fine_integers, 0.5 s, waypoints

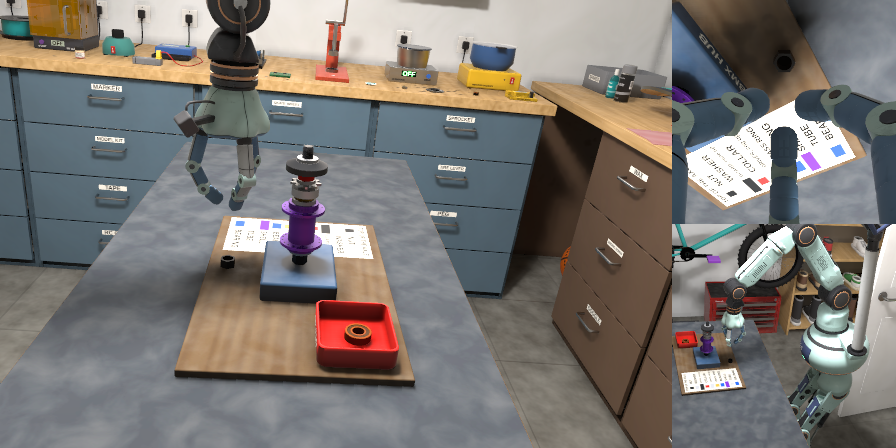R 458 113 977, -1 -1 -100, -57 82 0, 19, tips 0 -19 145, 14 8 144, -15 9 144. Base. Camera 606 -622 1271, 0 92 -40, 99 4 9
45834,11333,97706,9304,-29865,62,1880,0,-1879,14460,1422,819,14393,-1472,853,14426,0,0,0

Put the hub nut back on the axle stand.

45831,11357,92945,9657,-29802,-30,2978,0,-2333,14677,1996,1187,14704,-2035,1114,14716,-8,0,1
